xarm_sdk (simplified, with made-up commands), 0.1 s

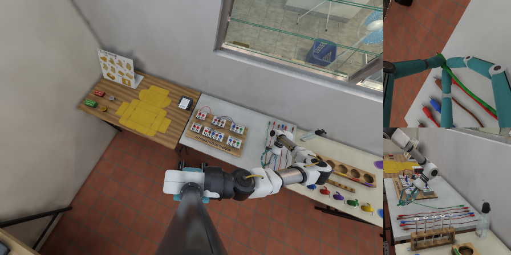R 179 -587 77, -64 22 -74, 69 -25 -68, 6, tips 0 -13 201, 6 2 201, -8 4 202. Base. Camera 28 -9 1209, 36 3 -93, 8 -100 -1
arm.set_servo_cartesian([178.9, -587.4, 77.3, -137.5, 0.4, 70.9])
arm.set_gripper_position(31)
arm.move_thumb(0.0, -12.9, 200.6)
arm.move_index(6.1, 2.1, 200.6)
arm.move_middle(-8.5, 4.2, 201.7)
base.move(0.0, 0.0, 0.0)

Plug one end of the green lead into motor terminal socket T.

arm.set_servo_cartesian([179.6, -587.3, 79.3, -137.2, 0.3, 70.9])
arm.set_gripper_position(0)
arm.move_thumb(0.0, -8.0, 198.9)
arm.move_index(4.6, 1.0, 199.7)
arm.move_middle(-5.4, -1.6, 200.1)
base.move(-0.1, 0.0, 0.0)
